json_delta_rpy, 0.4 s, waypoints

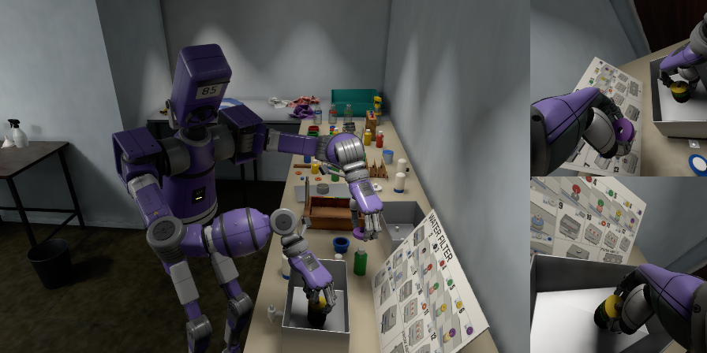R 631 14 125, 1 0 -100, 100 5 1, 41, tips 16 19 124, 23 75 125, 6 75 126, -10 43 56. L 601 213 233, 0 1 -100, -96 26 0, 41, tips 15 -19 124, 24 -75 125, 6 -75 125, -10 -43 56. Base. Camera 1137 -498 818, -73 53 -43, 60 80 -4

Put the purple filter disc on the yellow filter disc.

{"right": {"position": {"x": -0.1, "y": -0.2, "z": -6.1}, "rotation": {"roll": 0.0, "pitch": 0.0, "yaw": -0.2}, "grip": 0.27, "thumb": {"thumb_x": 0.0, "thumb_y": 13.0, "thumb_z": -2.0}, "index": {"index_x": 0.0, "index_y": -7.0, "index_z": -1.0}, "middle": {"middle_x": 0.0, "middle_y": -6.0, "middle_z": -1.0}, "ring": {"ring_x": 0.0, "ring_y": 0.1, "ring_z": 0.0}}, "left": {"position": {"x": -0.2, "y": 0.1, "z": -0.1}, "grip": 0.27, "thumb": {"thumb_x": 1.2, "thumb_y": -17.0, "thumb_z": -3.8}, "index": {"index_x": -1.1, "index_y": 8.9, "index_z": -2.0}, "middle": {"middle_x": -0.1, "middle_y": 6.8, "middle_z": -1.4}, "ring": {"ring_x": 0.0, "ring_y": 0.0, "ring_z": -0.1}}}
